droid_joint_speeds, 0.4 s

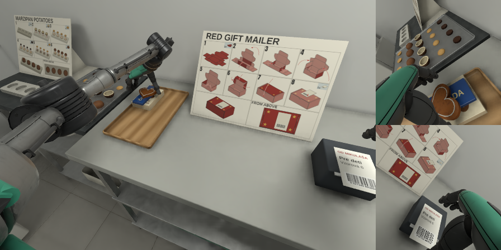R joints 64 78 -49 142 53 -78 62, 428 -217 1042, 15 0 -99, 99 0 15, 96, tips 15 -12 123, 21 106 124, 4 106 125, -13 107 122, -28 103 103. L joints 79 36 -64 51 31 -97 99, 638 441 941, 5 3 -100, -1 -100 -3, 96, tips 15 12 123, 21 -105 124, 4 -106 125, -13 -106 121, -28 -103 103. Torso joints 266. Base. Head 22 38. Camera 124 32 1324, 66 29 -69, 37 -93 -4

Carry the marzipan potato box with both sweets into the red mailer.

[0.00, 0.00, 0.00, 0.00, 0.00, 0.00, 0.00, 0.00, 0.000, 0.000, 0.000, 0.000, 0.000, 0.000, 0.000, 0.000, 0.000, 0.000, 0.000, 0.000, 0.000, 0.000, 0.000, 0.01, 0.12, -0.11, 0.21, 0.08, -0.02, 0.14, 0.00, 0.000, 0.000, 0.000, 0.000, 0.000, 0.000, 0.000, 0.000, 0.000, 0.000, 0.000, 0.000, 0.000, 0.000, 0.000, 0.001, 0.000, 0.000, 0.000, 0.00, 0.00]
